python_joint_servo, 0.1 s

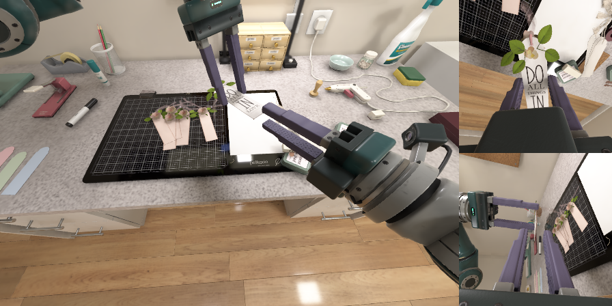R joints 37 21 -80 75 -18 22 -40, 331 116 206, 21 96 -18, 6 -19 -98, 22. L joints 26 33 -14 91 56 -103 95, 353 217 194, 3 -32 -95, 97 -20 10, 35. Torso joints 659. Camera 152 47 381, 41 36 -84, 66 -75 0
right.servo_j([0.643, 0.371, -1.393, 1.304, -0.309, 0.380, -0.696])
right.gripper.move(0.022)
left.servo_j([0.457, 0.571, -0.240, 1.595, 0.973, -1.792, 1.665])
left.gripper.move(0.035)
torso.move(0.659)

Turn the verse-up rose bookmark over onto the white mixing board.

right.servo_j([0.644, 0.269, -1.387, 1.202, -0.315, 0.376, -0.706])
